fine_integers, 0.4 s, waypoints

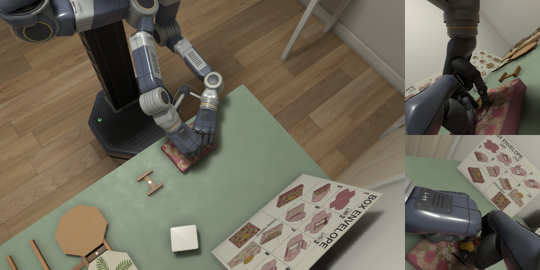R 513 -6 45, 10 3 -99, 96 25 10, 19, tips 15 22 125, 15 70 125, 6 43 74, -10 40 66, -22 39 59. L 516 5 36, 45 -52 -73, -47 55 -69, 0, tips 21 -45 80, 17 -49 125, 6 -44 74, -10 -40 66, -22 -39 60. Base. Camera 753 -239 985, -25 29 -92, 60 80 8
51263,-613,4516,18805,24378,1314,1948,1526,2217,12462,1535,6997,12480,650,4333,7404,-1003,4019,6595,-2174,3927,5939,51570,531,3568,-9402,25311,-10050,0,2149,-4469,8034,1699,-4889,12487,560,-4358,7423,-1030,-4030,6597,-2212,-3906,5958,0,0,0

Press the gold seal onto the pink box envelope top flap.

51281,-632,4503,18798,24376,1312,2500,1426,1728,12362,1431,7548,12510,644,4328,7344,-1005,4023,6611,-2104,3926,5870,51570,544,3184,-9402,25363,-9980,0,2206,-4453,8079,1699,-4692,12388,659,-4359,7423,-1035,-3961,6618,-2168,-3832,6027,-1,-7,-4
